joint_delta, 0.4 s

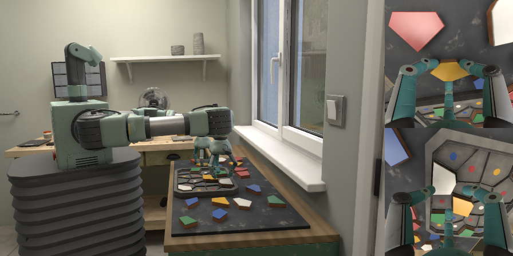R joints 93 26 -97 87 -119 102 74, 549 -128 73, 0 0 -100, -70 71 0, 61, tips 0 -39 146, 33 19 146, -33 19 146. L joints 85 21 -91 61 -125 103 0, 629 159 31, 0 0 -100, 99 -14 0, 48, tips 0 32 146, 27 -16 146, -29 -17 146. Torso joints 329. Base. Camera -81 -1079 456, 46 87 -16, 88 -47 -4

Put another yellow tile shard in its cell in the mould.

R495451506489495503537501t500500500i500500500m500500500 L500500500500500500500486t500489497i486508495m514508495 B500500500
